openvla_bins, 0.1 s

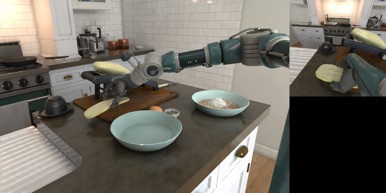R -135 21 773, -50 87 3, -56 -35 76, 34, tips 14 13 125, 15 80 125, 6 45 64, -10 42 57, -22 41 51. Camera 362, -2 -94 -35

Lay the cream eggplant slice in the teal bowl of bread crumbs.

128 128 128 128 128 128 50 128 128 128 128 128 128 128 128 128 128 128 128 128 128 128
